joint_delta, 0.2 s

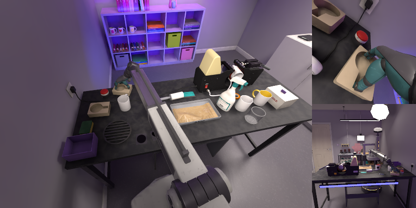R joints -3 87 321 34 -71 -68, 884 149 43, 0 0 -100, 43 90 0, 92, tips 15 -1 123, 24 105 118, 7 105 122, -8 31 78, -18 32 70. Torso joints 629. Base. Camera 29 146 757, 63 -21 -75, -32 -95 0

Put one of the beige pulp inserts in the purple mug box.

R500500500502501499501t499489499i499498501m499496502r500500500l500500500
